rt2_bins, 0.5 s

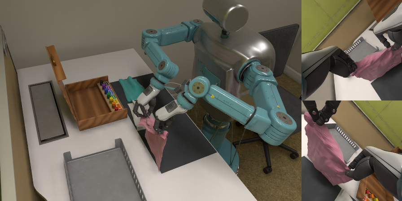R 559 116 185, 1 4 -100, 100 9 1, 6, tips 15 32 124, 18 46 124, 4 62 124. L 553 263 242, 2 -4 -100, -100 7 -2, 0, tips 12 -46 121, 21 -48 124, 4 -54 124. Base. Camera 914 838 955, -35 -67 -65, -91 42 5

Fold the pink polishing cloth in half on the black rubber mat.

0 115 128 117 128 128 128 255 128 128 128 128 128 128 128 128 128 112 128 119 129 127 128 255 128 128 128 128 128 128 128 128 128 128 128 128
